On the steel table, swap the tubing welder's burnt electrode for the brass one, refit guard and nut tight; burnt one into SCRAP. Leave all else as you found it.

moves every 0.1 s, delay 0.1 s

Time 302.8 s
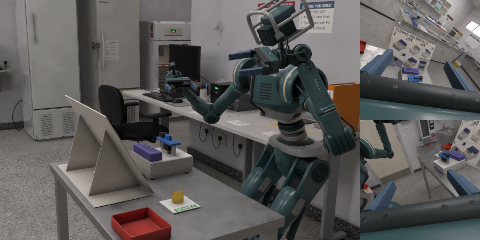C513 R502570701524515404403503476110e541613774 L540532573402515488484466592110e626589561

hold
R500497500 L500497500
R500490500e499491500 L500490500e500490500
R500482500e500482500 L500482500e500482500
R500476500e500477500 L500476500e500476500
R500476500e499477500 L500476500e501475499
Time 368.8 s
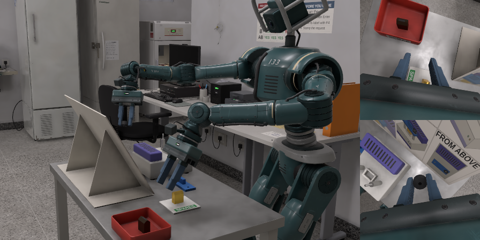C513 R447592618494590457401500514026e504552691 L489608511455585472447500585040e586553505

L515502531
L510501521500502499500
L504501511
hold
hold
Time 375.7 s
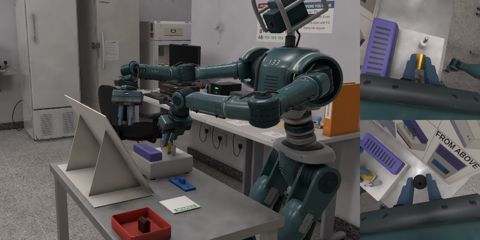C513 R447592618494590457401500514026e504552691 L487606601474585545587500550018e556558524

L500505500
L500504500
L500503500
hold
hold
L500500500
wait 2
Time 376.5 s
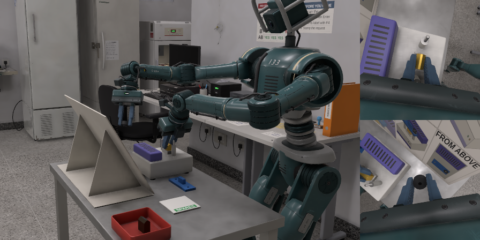C513 R447592618494590457401500514026e504552691 L487608601474585545587500550018e557559525

hold
L500500500500500500512
hold
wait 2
L500497500
L500489500
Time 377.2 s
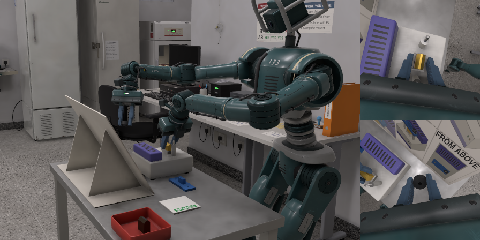C513 R447592618494590457401500514026e504552691 L487608601474585545587500550030e556559525

L500481500
L500474500
L501473498500499500521
L502477493500496500500
L503483489500492500500
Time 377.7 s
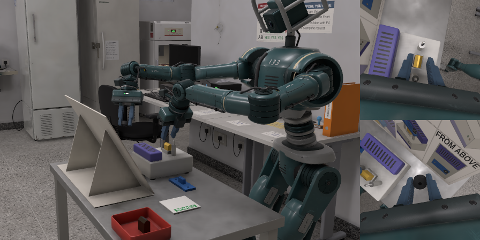C513 R447592618494590457401500514026e504552691 L487598601474585545586500551031e556554524

L503489488500487500500
L502493488500483500500
L503495488500481499500
L503495487500481499500
L503495485500481500500
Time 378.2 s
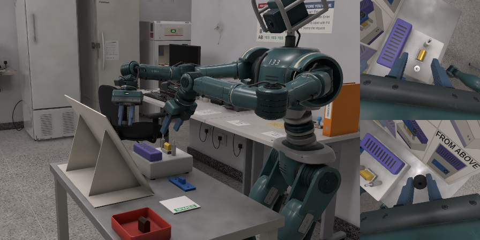C513 R447592618494590457401500514026e504552691 L489592595463585537571500571051e560551519

L504496484499480500500
L505497484499480500500
L504499484500481500500
L505501483500481499500
L505504483500481499500
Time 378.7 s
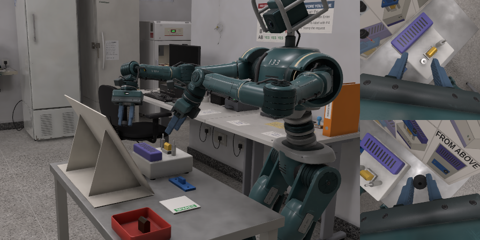C513 R447592618494590457401500514026e504552691 L491590585452585520538500592051e565549515

L505505483500481500500
L505507483500481500500e504499497
L505509483499480500500
L505510483499480500500
L506513484500481499500
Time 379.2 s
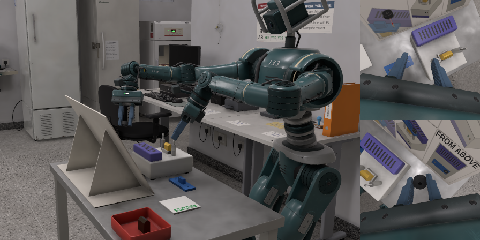C513 R447592618494590457401500514026e504553691 L493593577448585504507500600051e567549514

L506515484500481500500
L506515484500481500500
L506515485500481500500
L505515486499480499500
L505517488499482499500
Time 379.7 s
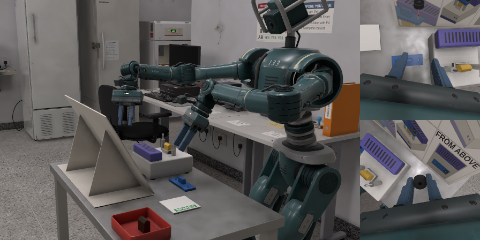C513 R447592618494590457401500514026e504553691 L497601568450585484468499595051e567554515

L505519488500485500500
L504521489500490500500
L503522492500495500500
L502519496
L501511499
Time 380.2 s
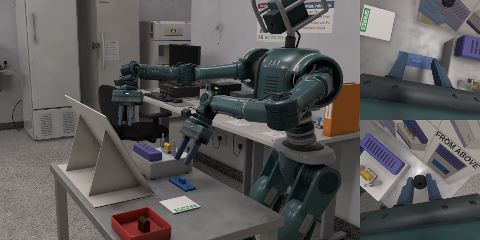C513 R447592618494590457401500514026e504553691 L499610563455586474450500587051e567558515

L500503500
hold
hold
L500510500500500500496e499501502
L500520500
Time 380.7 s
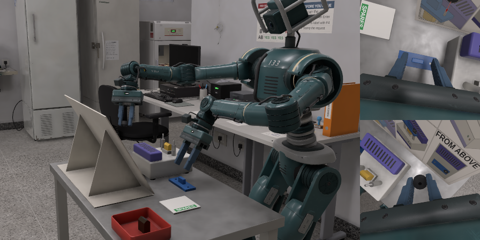C513 R447592618494590457401500514026e504553691 L499613563455585474450500587050e568559515

L500524500
L500522501
L500517500
L500512500
L500506500
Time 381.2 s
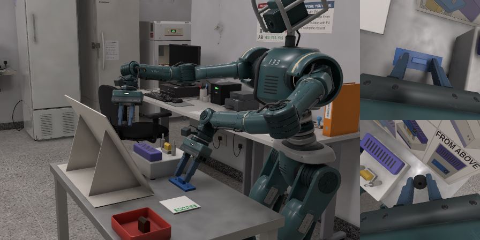C513 R447592618494590457401500514026e504552691 L499625563455585474450500587047e568564517

hold
hold
L500500500500500500460
L500500500500500500460
L500500500500500500460
L500500500500500500464
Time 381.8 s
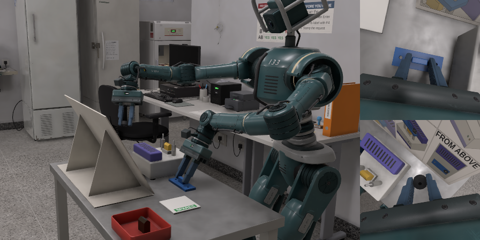C513 R447592618494590457401500514026e504552691 L499625563455585474450500587032e568564517

hold
hold
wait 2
L500491500
L500480500
L499467501
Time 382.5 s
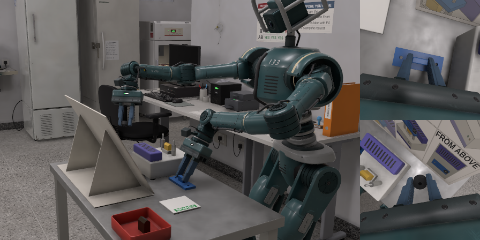C513 R447592618494590457401500514026e504552691 L499621563455585474450500587031e568563516

L499459503e495479498
L498453506
L497450509
L495450515
L493454522
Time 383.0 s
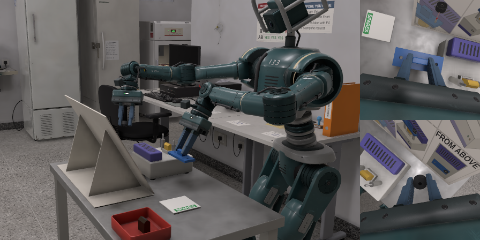C513 R447592618494590457401500514026e504552691 L498597567455585474450500587031e563552517

L490464531
L487475540
L485488546
L484498548
L485506544
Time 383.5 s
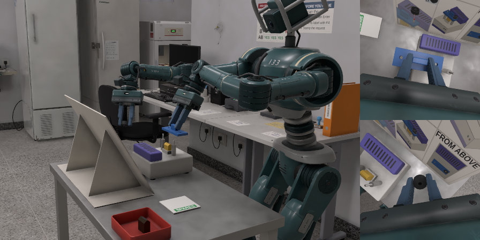C513 R447592618494590457401500514026e504552691 L491586588455586474450500586031e547547534

L488509537
L492512525e488503523
L495512514e494501512
L498508506e498501504
Le500502500
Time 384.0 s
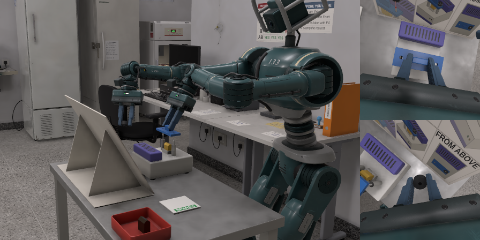C513 R447592618494590457401500514026e504552691 L487591600455585474450500586031e541548544

hold
hold
hold
L500502500
L500504500
L500505500
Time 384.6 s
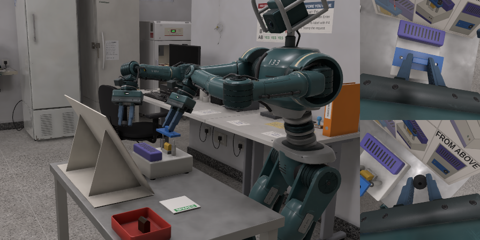C513 R447592618494590457401500514026e504552691 L487591600455585474450500586031e541549545

L501505500
L501505499
L500506499
L500506500
L500505500
